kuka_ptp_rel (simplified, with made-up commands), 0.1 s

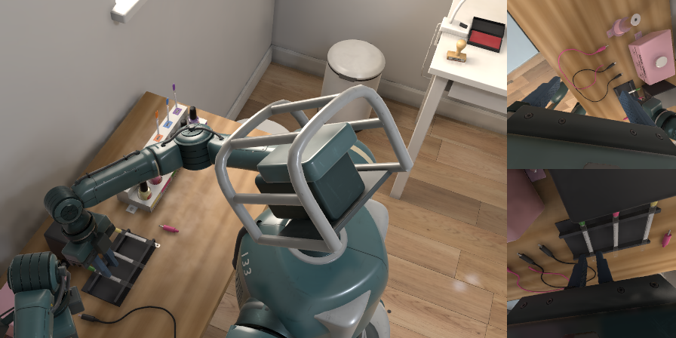R joints 74 5 -78 65 89 -102 63, 456 9 64, -34 2 -94, -6 -100 1, 18. L joints 111 56 -93 116 -73 98 -74, 389 227 244, -1 0 -100, 71 -70 0, 110. Torso joints 364. Base. Camera -20 518 1234, 19 -60 -78, -94 -35 5

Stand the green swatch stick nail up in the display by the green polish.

R: PTP_REL {A1 -0.32, A2 -0.05, A3 -0.16, A4 -0.16, A5 -0.24, A6 0.32, A7 -0.16}
